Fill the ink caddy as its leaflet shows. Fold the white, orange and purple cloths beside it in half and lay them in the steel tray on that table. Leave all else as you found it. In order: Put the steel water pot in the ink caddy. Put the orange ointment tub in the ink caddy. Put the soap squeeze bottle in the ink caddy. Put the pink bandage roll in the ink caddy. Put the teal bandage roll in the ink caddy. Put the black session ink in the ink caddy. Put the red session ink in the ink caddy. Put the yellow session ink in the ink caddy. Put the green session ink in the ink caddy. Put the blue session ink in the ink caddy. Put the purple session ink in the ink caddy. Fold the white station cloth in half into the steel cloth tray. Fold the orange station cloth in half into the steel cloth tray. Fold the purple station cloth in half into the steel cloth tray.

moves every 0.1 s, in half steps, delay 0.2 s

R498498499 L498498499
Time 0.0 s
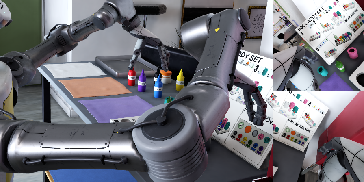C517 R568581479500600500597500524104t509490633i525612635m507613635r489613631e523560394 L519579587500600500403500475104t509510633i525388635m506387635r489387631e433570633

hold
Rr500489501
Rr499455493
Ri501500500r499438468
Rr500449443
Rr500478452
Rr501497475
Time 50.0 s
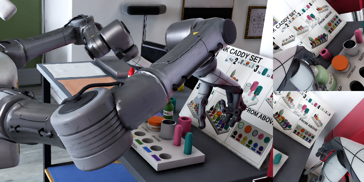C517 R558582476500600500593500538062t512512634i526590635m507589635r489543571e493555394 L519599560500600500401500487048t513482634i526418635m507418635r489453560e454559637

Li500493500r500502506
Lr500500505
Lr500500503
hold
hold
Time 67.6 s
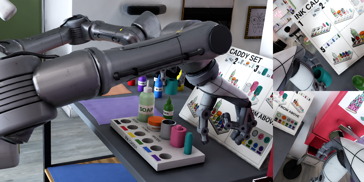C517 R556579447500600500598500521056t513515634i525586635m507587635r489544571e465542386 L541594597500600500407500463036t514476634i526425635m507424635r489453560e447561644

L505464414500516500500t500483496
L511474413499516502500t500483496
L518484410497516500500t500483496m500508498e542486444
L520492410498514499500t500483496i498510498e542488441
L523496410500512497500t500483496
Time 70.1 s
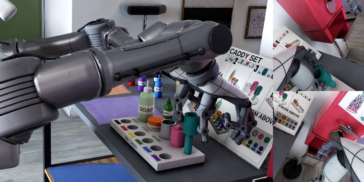C517 R556579447500600500598500521056t513515634i525586635m507587635r489544571e466542386 L548592503500600500400500504035t514476634i526425636m507424635r489453560e478554582

Lt500483496
L498498503t500483496
L495500504498500499500t500483496
L495504504t500483496
L495510504500500497500t500483496
L496518502500500497500t500483496
L497524500t500483496
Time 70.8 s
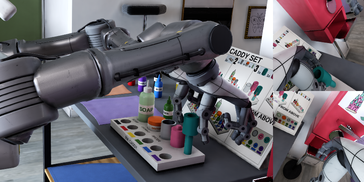C517 R556579447500600500598500521056t513515634i525586635m507587635r489544571e466542386 L548592504501600500400501504035t514476634i526425636m507424635r489453560e478555583

L497526500t500483496
L497528500t500483496e503512500
L497528500t500483496
L499528502t500483496
L497528500t500483496
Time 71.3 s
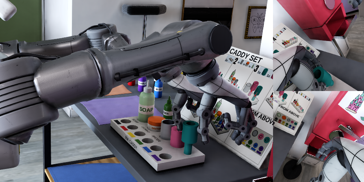C517 R556579447500600500598500521056t513515634i525586635m507587635r489544571e466542386 L548599504502600499400502504035t514476634i526425636m507424635r489453560e478558584

L496526502t500482496
L496520502t500482496
L497514500t500482496
L497512500t500483496
L497508500t500483496
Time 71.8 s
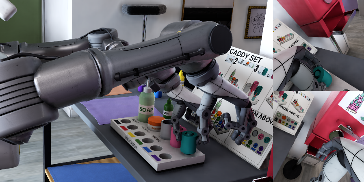C517 R556579447500600500598500521056t513515634i525586635m507587635r489544571e466542386 L548606504502600500400502504035t514476634i526425636m507424635r489453560e479562585

L499504502t500483496
Lt500483496
Lt500483497
Lt500482497
Lt500483497
Lt500491498i499505499m500504499
Lt500500499i500499500m500500501
Lm500499500
Lt500501500i500499500
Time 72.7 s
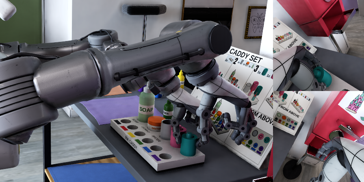C517 R556579447500600500598500521056t513515634i525586635m507587635r489544571e466542386 L548607504502600499400502504036t514477634i526425636m507424635r489453560e479563585

Li500499500m500499499
Lt500501500i500499500m500498500
Lt499504500i500495500m500495500r500500501
Lt499507500i500491500m500492500r500502505
Lt499505500m500494500r500501505
